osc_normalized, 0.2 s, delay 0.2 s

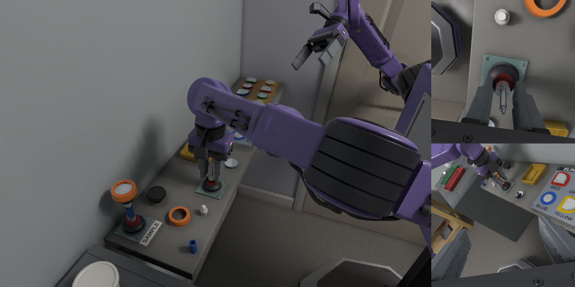R 354 -287 235, 47 73 -49, 61 -67 -43, 94. L 568 27 47, 1 0 -100, 99 -17 1, 29. Base. Camera 436 521 518, 19 -78 -59, -97 -23 -1

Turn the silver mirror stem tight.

[0.000, 0.000, 0.000, 0.000, 0.000, 0.000, -1.00, 0.000, 0.000, 0.000, 0.002, -0.001, 0.443, 0.38, 0.000, 0.000, 0.000]
